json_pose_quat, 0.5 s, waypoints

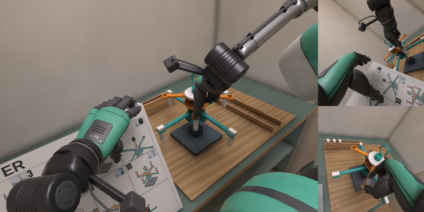R 415 32 212, 14 13 -98, 72 -69 1, 11, tips 15 28 125, 16 62 126, 6 45 63, -10 42 56, -22 41 51. L 406 250 266, 54 -39 -74, -34 70 -62, 96, tips 15 12 123, 21 -106 124, 4 -106 125, -13 -107 122, -28 -104 102. Base. Camera 75 360 565, 70 -43 -57, -57 -82 -9
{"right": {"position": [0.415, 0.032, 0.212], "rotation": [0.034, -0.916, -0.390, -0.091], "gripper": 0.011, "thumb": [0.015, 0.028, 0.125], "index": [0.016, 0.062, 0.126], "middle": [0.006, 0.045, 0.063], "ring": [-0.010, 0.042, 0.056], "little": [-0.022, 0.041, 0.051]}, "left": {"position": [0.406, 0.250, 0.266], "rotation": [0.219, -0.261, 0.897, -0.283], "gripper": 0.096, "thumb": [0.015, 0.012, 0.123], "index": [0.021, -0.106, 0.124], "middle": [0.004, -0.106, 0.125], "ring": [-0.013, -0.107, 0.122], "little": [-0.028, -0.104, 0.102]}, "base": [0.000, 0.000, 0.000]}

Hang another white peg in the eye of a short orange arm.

{"right": {"gripper": 0.020, "thumb": [0.015, 0.020, 0.124], "index": [0.015, 0.072, 0.125], "middle": [0.006, 0.043, 0.066], "ring": [-0.010, 0.041, 0.060], "little": [-0.022, 0.040, 0.053]}}
